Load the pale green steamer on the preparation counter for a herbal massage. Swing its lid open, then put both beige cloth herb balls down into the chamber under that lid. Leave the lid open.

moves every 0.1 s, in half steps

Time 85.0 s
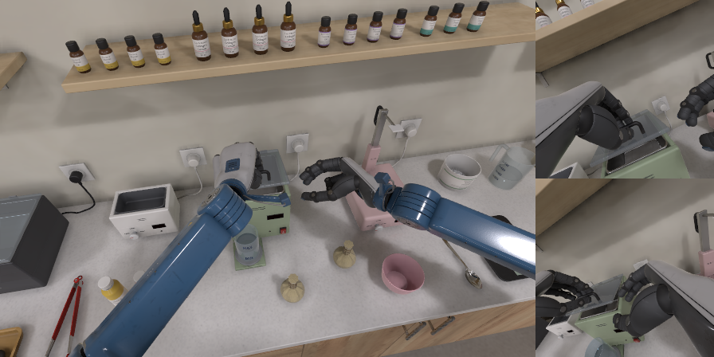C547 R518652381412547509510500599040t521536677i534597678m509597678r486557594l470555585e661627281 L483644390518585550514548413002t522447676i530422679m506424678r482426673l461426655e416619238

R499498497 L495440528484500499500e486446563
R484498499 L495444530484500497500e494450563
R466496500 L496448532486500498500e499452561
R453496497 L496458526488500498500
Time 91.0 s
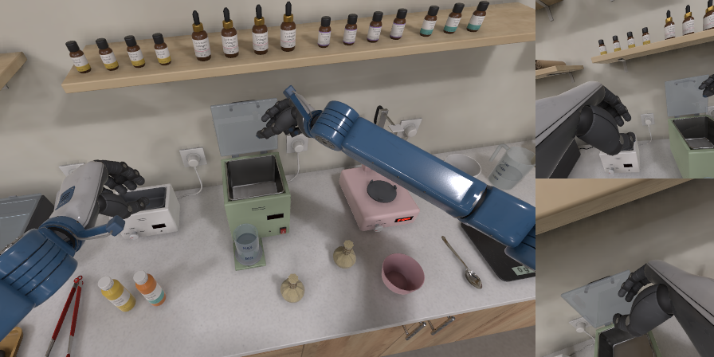C547 R490628420427563526534500594040t521536677i534597678m509597677r486557594l470555585e614611309 L418622354525579556542543420026t521457677i530410678m506410678r482409673l461407655e379576190

R499496510m500501501
hold
hold
R505496497
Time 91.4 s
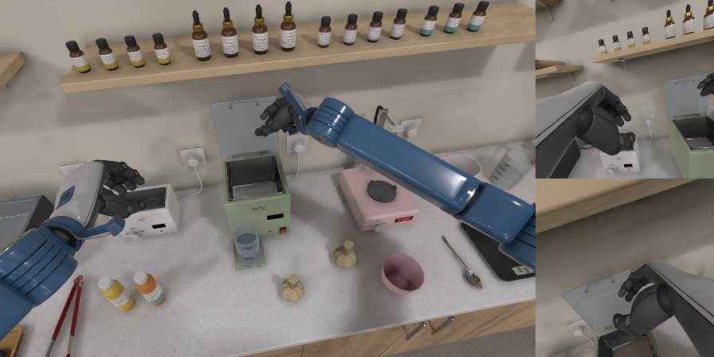C547 R489628421429564527536500593040t521536677i534597678m509598678r486557594l470555585e612610309 L418622354525579556542543420026t521457677i530410678m506410678r482409673l461407655e379576190

hold
hold
R504498499 L504496495
hold
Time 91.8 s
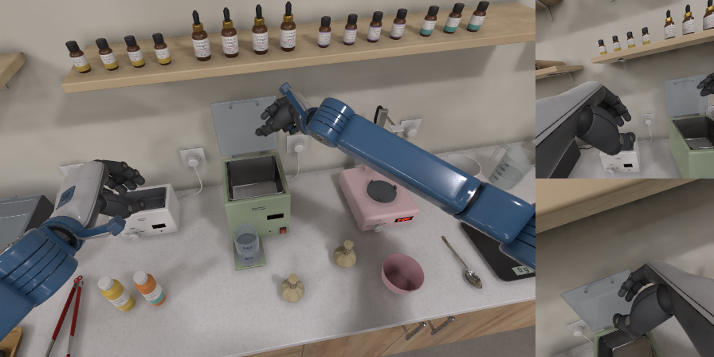C547 R489628422429564527536500593040t521536677i534597678m509598678r486557594l470555585e612610309 L419622354525579556542543420026t521457677i530410678m506410678r482409673l461407655e379576190

L504496495
L506496496502500501500
hold
L503496497
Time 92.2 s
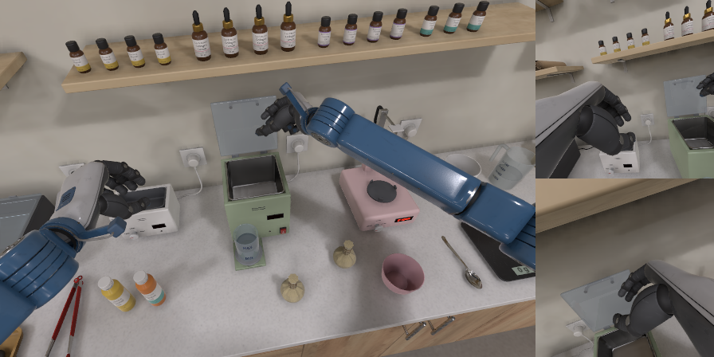C547 R489628422429564527536500593040t521536677i534597678m509598678r486557594l470555585e612610309 L419622354525579556542544421026t521457677i530410678m506410678r482409673l461407655e380576190

R514506488t500496500i500503500m500503500
R530516474t500493500i500507500m500507500
R547532459499498497500t500492500i500508500m500508500
R562542446e561530475
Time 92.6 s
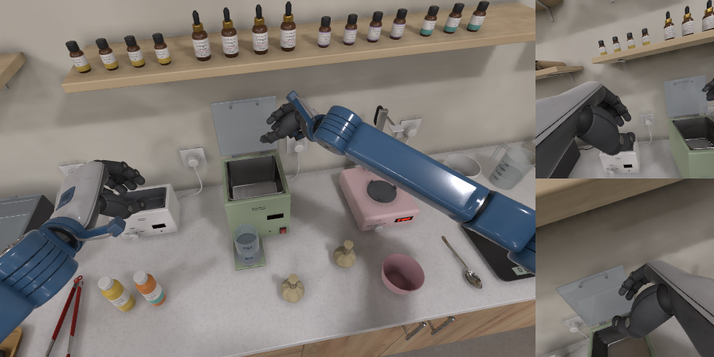C547 R495632417429565527536500593053t521530677i534604678m509604678r486557594l470555585e618614306 L419622354525579556542544421026t521457677i530410678m506410678r482409673l461407655e380576190

R571548437499498497500
R573550436497498497500
R572552435497496497500
R570554434497496495500e572524460
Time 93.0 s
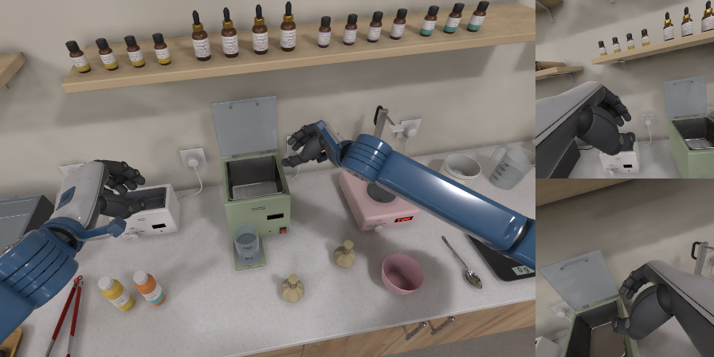C547 R510643404431567526535500594057t521527677i534606678m509606678r486557594l470555585e635622297 L419622354525579556542544421026t521457677i530410678m506410678r482409673l461407655e380576190

R570554434e572520460
R569552436499496497500e570518458
R572552435497496497500e569516455
R572552435497498495500e568510453
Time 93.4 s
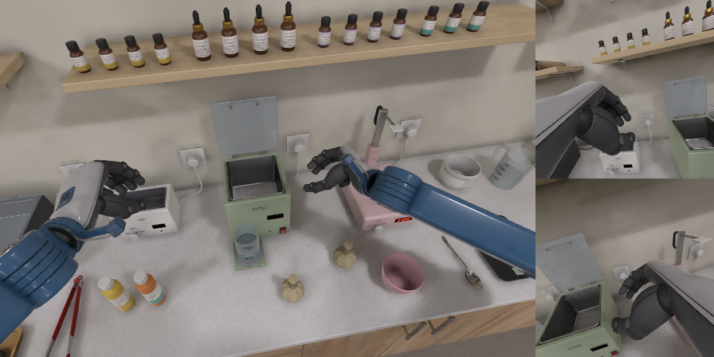C547 R522653392432569525534499594057t521527677i534606678m509606678r486557594l470555585e652627286 L419622354525579556542544421026t521457677i530410678m506410678r482409673l461407655e379576190

R572554435497498495500e566508452
R572554435497496497500e567506450
R572554435497496497500e567502450
R571552437e563498449
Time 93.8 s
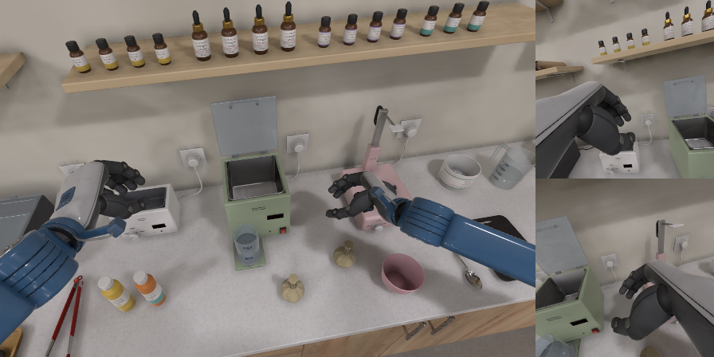C547 R540667376434572523532500595057t521527677i534606678m509606678r486557594l470555585e667629274 L419622354525579556542544421026t521457677i530410678m506410678r482409673l461407655e379576190

R571554437499498496500e561496448
R571554437497498495500e559492448
R568554438497498497500e555492448
R563556443497498497500e547492452
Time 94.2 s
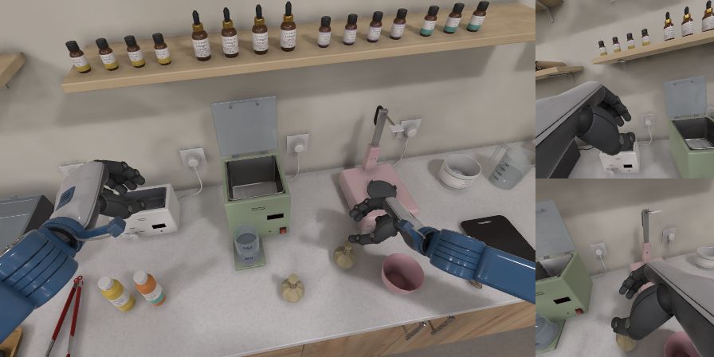C547 R555679362436574521531500595057t521527677i534606678m509606678r486557594l470555585e681627262 L419622354525579556542544421026t521457677i530410678m506410678r482409673l461407655e380576190

R544552455499498497500e529498463
R523544474e509504478
R511530487
R504512495
